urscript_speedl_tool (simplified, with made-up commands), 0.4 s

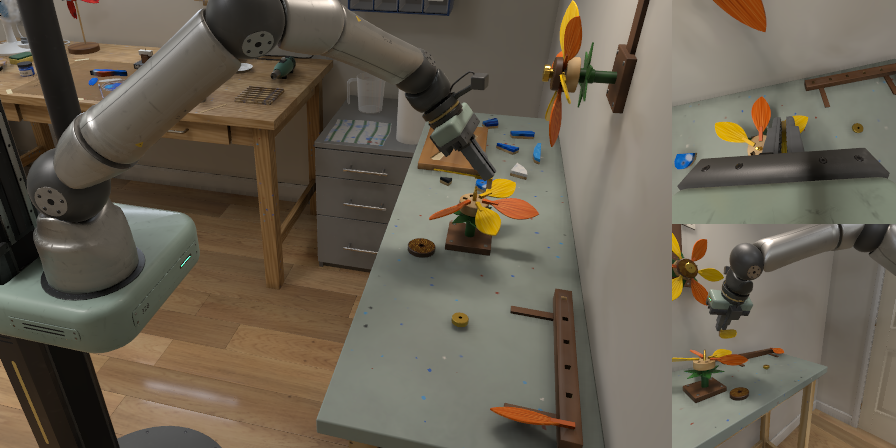R 270 465 925, 61 75 -26, -40 0 -92, 7. Camera 658, 0 53 85, 100 1 0

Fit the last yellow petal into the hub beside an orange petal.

speedl(in_tool([-0.159, -0.126, 0.014, -0.05, -0.02, 0.04]), a=5)
rq_move(255)
